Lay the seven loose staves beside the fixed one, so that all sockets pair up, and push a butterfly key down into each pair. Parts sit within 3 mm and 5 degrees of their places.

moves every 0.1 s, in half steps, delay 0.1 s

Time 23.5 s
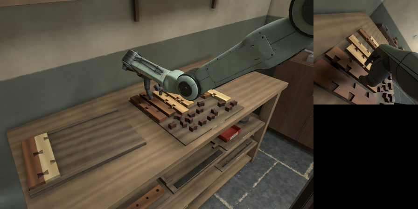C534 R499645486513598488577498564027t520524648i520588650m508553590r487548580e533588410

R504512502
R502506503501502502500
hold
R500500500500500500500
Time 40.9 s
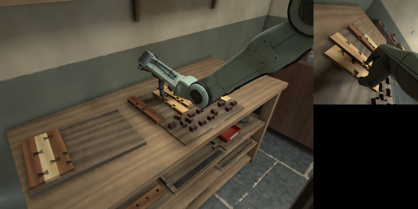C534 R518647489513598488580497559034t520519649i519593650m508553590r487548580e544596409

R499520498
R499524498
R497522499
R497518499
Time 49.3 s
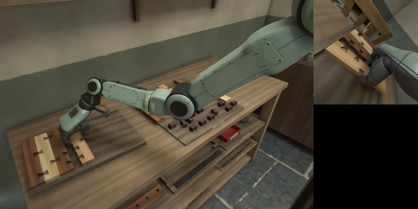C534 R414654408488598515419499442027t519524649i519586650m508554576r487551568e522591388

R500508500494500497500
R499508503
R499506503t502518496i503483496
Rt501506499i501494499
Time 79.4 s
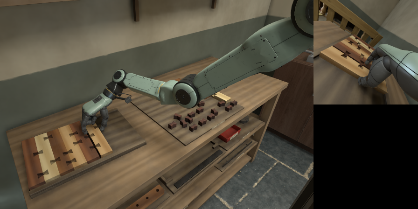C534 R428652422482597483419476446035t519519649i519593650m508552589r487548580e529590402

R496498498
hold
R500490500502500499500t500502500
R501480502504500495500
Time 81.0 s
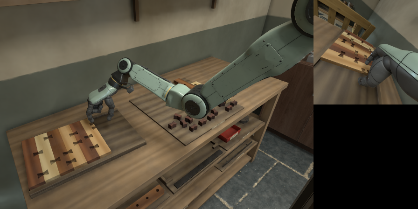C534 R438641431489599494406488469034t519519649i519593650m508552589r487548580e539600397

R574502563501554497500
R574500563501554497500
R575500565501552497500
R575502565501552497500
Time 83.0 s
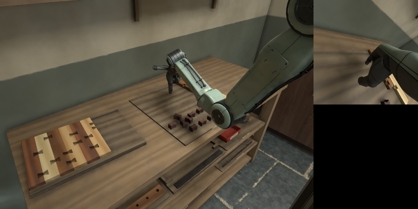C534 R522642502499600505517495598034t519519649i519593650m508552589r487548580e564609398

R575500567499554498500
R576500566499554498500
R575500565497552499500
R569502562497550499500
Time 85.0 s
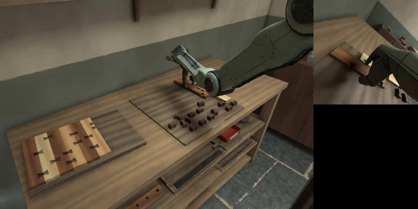C534 R551650526502600502577497563028t520523649i519589650m508552589r487548580e561593423

R497514499t501511498i502487498m500500498r500500498
R492506495t500501500i500499500m500501501r500501500
R487506489t500505499i501493499m500501500r500500499
R485506486t499496501i499504501m500500502r500500501
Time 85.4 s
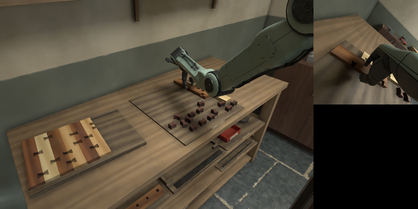C534 R550652526502600502577497563020t520529648i520584650m508552589r487549579e561594423

R484506484
R484506484
R484506484i500498499
R484506484i500496499
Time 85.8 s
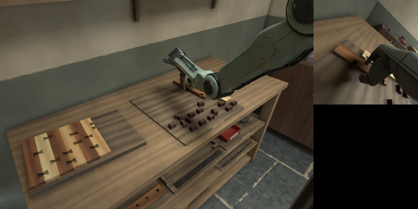C534 R547652523502600503577496563025t519527649i519590651m508552590r487548579e559595421

R485506486i500494499
R490506492
R495504496i501493499
R496494498
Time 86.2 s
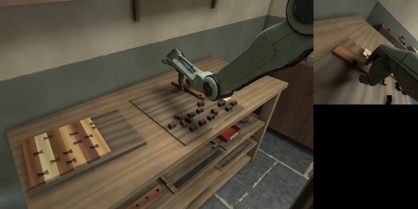C534 R544652521502600503577496563025t519526649i519589650m508552590r487548579e559596419

R498484497i501493499
R500480500i500499500
R500484500i499502501
R500490500
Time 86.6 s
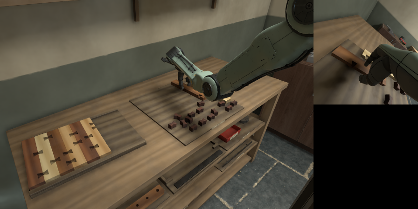C534 R544649521502600502577497563022t519526649i520583649m508552590r487548579e558596419

Ri500502500
R500498500
R500498500
hold
hold
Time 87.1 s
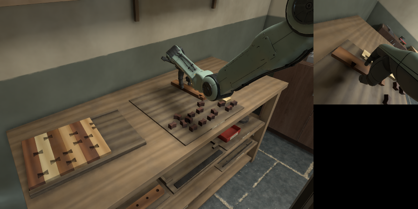C534 R544648521502600502577498563024t519526649i520586650m508552590r487548579e558595419

R508502505500498500500t500496500i499504500
R512506509t500493500i499507500
R515508510t500494500
R515506510500498500500
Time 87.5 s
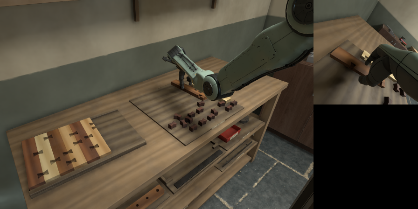C534 R546649522502600502577498564030t519522649i519591650m508552590r487548579e559595420

R513506511i500501500
R513508511
R512510509502498499500
R510516506
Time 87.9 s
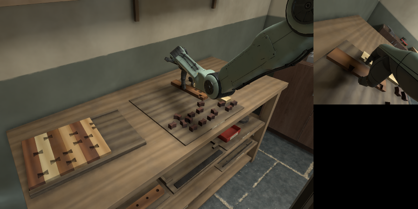C534 R549650525502600502576497565033t519520649i519593650m508552590r487548579e560595421

R505524501
R500526500
R500516500
R500504500
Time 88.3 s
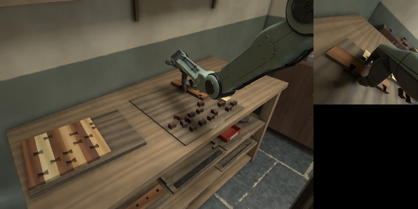C534 R550656525502600502576497565033t519520649i519593650m508552590r487548579e561595421

hold
Rt500502500i500499500
Rt500506500i500495500
hold
Rt500501500i500495500
R500500500t501503500i501497500m500500499
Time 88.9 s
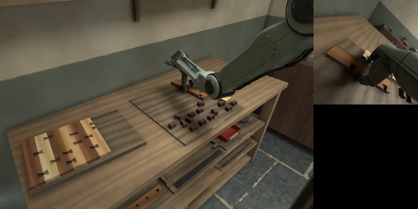C534 R550656525502600502576497565029t519523649i519590650m508552590r487548579e561595421

Rt501512498i502489498m500500497r500500498
Rt502521495i503481496m500499496r500500496
Rt502523494i503478495m500500496
R500498500t502523495i503477495m500500496r500500496
R500490500m500500496r500500497
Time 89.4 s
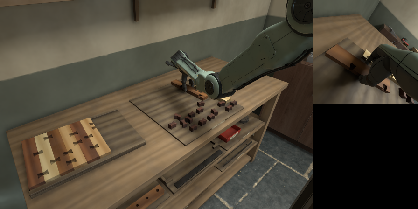C534 R550656525502600502576497565026t520525648i520588650m508552586r487548576e561595421

R500480500m500500496r500500497
R500468500m500500496r500501497
R500460500
R500464500m500500496r500501497
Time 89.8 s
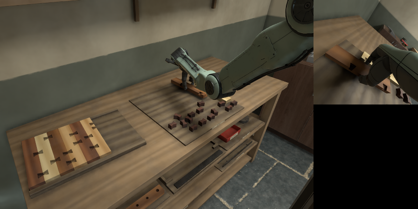C534 R550651525502600502576497565026t520525648i520588650m508552581r487549572e561595421

R500476500
R500488500m500501497r500501497
R500494500
hold
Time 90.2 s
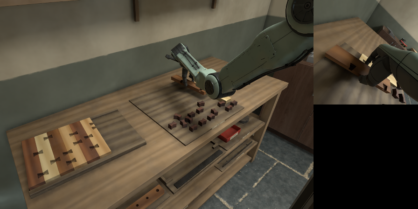C534 R550646525502600502576497565026t520525648i520588650m508552577r487550569e561595421

Rm500501499r500501499
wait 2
R486484488500490500500
R469470472500476500500
R453478456500462500500
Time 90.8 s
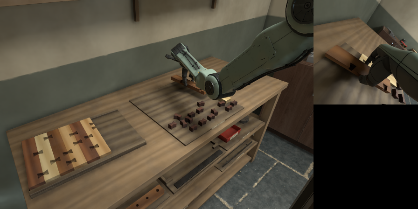C534 R549645524502600502574497568027t520525648i520588650m508554576r487551567e561596420

R444492445500452500500
R439500443500448500500
R437500444501448502500
R436500443499448503500
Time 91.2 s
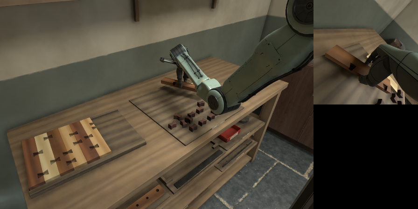C534 R537642513502600503546496589027t520525649i520588650m508554576r487551567e563604407

R438500442498448501500
R438500442500446500500
R439498443499446503500
R436498443499448503500
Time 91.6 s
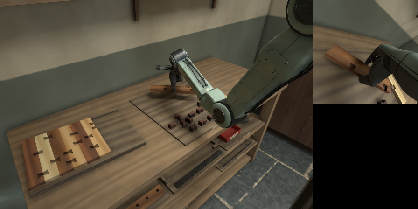C534 R523642500501600504507496600027t520525649i520588650m508554576r487551567e566610396

R437500444499448503500
R437502444498448501500
R436498443498448501500
R436500443499446503500
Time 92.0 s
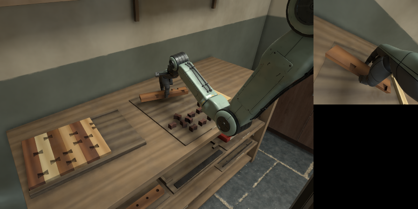C534 R508642487499600503467496594027t520525649i520588650m508554576r487551567e567613389

R436500443498446504500
R437498444497448502500
R437498444498448501500
R437500444498448501500
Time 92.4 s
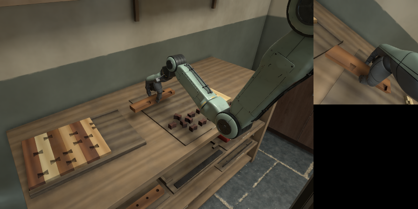C534 R494642474497600502432497573027t520525649i520588650m508554576r487551567e567613388

R436500443498448501500
R436498443497446502500
R437498444497446502500
R435498445498448501500
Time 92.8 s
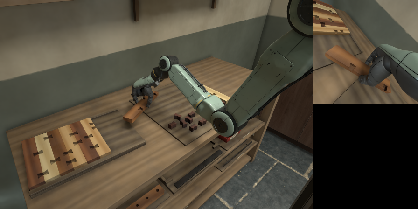C534 R480642461497600501408497540027t520525649i520588650m508554576r487551567e563612389

R434500444498448501500
R436498443497448502500
R436498443497448502500
R434498444497448499500
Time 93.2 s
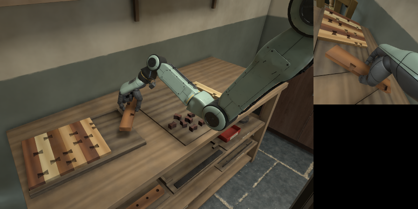C534 R466642448497600499400497500027t520525649i520588650m508554576r487551567e555608394

R437498444497448499500
R437498444498448501500
R442502448498452501500
R461508465498468501500
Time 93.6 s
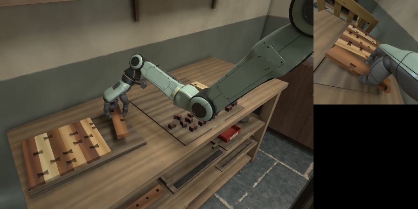C534 R451643436498600497408497460027t520525649i520588650m508554576r487551567e542601398

R481516483498484501500
R493520492498492501500
R494516494500494500500
R495510496
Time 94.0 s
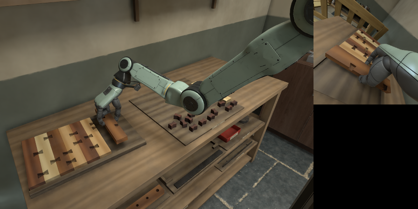C534 R445646430498600496417496445027t520525649i520588650m508554576r487551567e536596400

R496504498
hold
R500500500
hold
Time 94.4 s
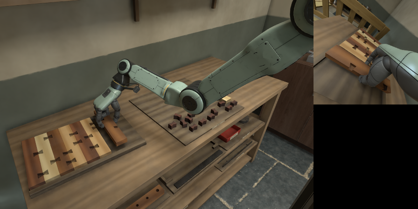C534 R444648429499600496417497444027t520525649i520588650m508554576r487551567e535596400

hold
hold
R502508499504498502500
R503516498508498505500
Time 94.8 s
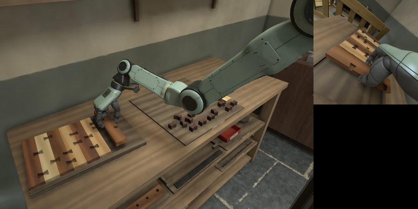C534 R444648430498600497417497444027t520525649i520588650m508554576r487551567e535596400

R503520498
R502518499
R501512497
R502506496
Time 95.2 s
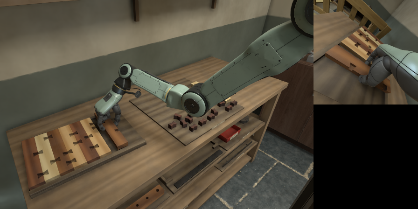C534 R445653429496600500418497443027t520525649i520588650m508554576r487551567e537598399

R502502496
R502500496497502499500
R502504499496500498500
R499508503495500496500
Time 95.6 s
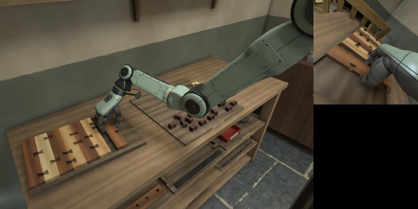C534 R445654428497600498417496444027t520525648i520588650m508554576r487551567e537598398

R499506503
R499504503497500499500t501517497i502483497
Rt501506499i501494499
Rt500499500i500501500
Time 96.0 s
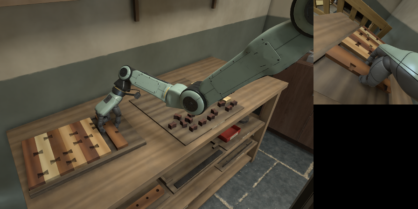C534 R445655429498600496418496444027t520525649i520588650m508554576r487551567e536596400

hold
Rt500499500
Ri500501500
Rt500497500i500503500
Rt500497500i500503500
hold
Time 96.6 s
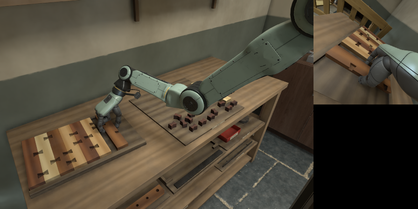C534 R445655429498600496418496444032t520521649i520591650m508554576r487551567e536596400

Ri500501500m500499506r500498505
Rm500498509r500497508
R503494501494500510500m500498509r500498509
R504488502486500520500m500500507r500499507
R505488504484500524500m500501505
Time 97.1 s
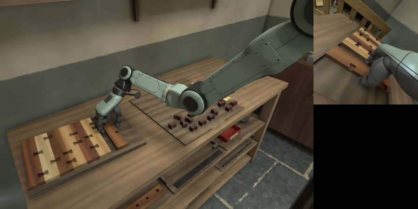C534 R445655429495600494418493444033t519520649i520593650m508552584r487548575e537597400

R502490503484500521500r500500503
R491496493491500512500m500500502
R480498486
R475500482
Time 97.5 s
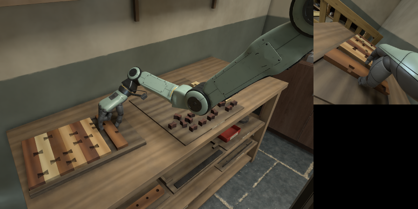C534 R444652429481597484420475445035t520519649i520593650m508552589r487548579e540598402

R476500484t500501500
R484500489
R491500493
R496500498
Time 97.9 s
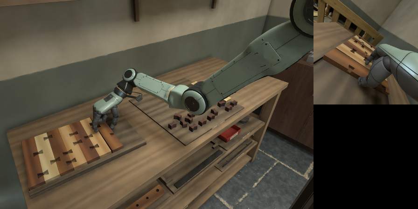C534 R440652425481597484420475445035t519519649i520593650m508552589r487549580e538597401

Rt500502500
R500490500502500499500
R503480501504500495500
R501468502507500489500t500502500
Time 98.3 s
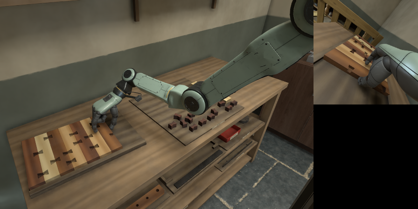C534 R439651425482597484420476445035t520519649i520593650m508552589r487549580e537597401

R497460499510500485500
R496472498507500489500t500499500
Rt500499500
hold
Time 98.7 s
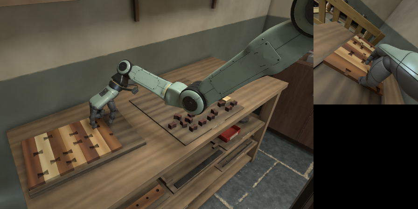C534 R439645425490599490418486444033t520520649i520593650m508552589r487549580e535596400

hold
R520488514499512498500
R543478526497526499500
R566484540496538498500
